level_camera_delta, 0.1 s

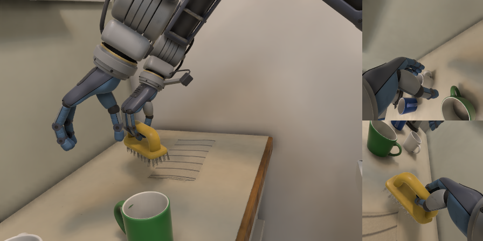R -117 248 659, 0 100 -1, -81 -1 -58, 0, tips 13 34 103, 17 47 104, 4 41 102, -10 43 102. L -155 165 447, 0 100 0, 100 0 7, 61, tips 13 -2 105, 17 -77 105, 3 -76 105, -10 -77 102. Camera 374, -3 32 95, 100 9 0

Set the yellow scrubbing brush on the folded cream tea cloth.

R516501520501518500500t499512496i500489496m500500500r500496498 L500500500500500500501t500500500i500500500m500500500r500500500
